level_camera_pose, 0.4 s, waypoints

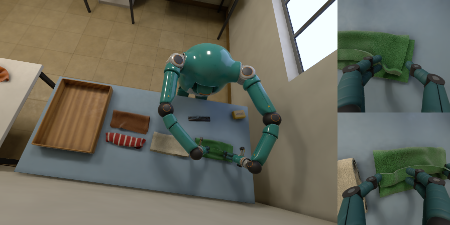R 333 1062 179, 40 87 30, 91 -32 -27, 51, tips 0 -35 146, 12 34 147, -12 34 147. L 535 1061 135, -10 91 41, 98 15 -10, 52, tips 0 35 146, 12 -34 147, -12 -34 147. Base. Camera 1117, 9 92 38, 99 -10 0
R583766295540587530591468473051t500500500i500500500m500500500 L634765284490591541598515490052t500500500i500500500m500500500 B500500500

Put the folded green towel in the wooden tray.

R579763294530593521594474479052t500499500i500501500m500501500 L632767275497598519599506484052
